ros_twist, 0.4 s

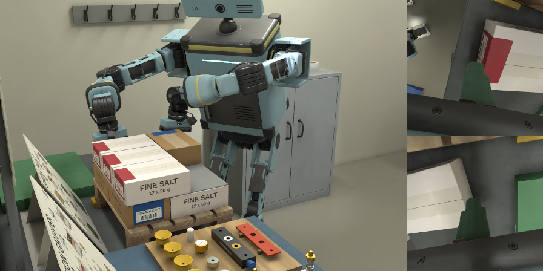R 582 -207 864, -11 8 -99, 84 -52 -13, 0. L 382 -92 865, 12 -8 -99, 84 -52 14, 0. Base. Camera 1763 759 1453, -84 -44 -31, -46 89 -1

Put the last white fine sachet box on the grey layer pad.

right_twist: {linear: {x: -0.031, y: 0.012, z: -0.089}, angular: {x: 0.02, y: 0.01, z: -0.02}}
right_gripper: {position: 0.000}
left_twist: {linear: {x: 0.022, y: -0.016, z: -0.090}, angular: {x: 0.00, y: 0.00, z: 0.00}}
left_gripper: {position: 0.000}
cmd_vel: {linear: {x: 0.000, y: 0.000}, angular: {z: 0.000}}
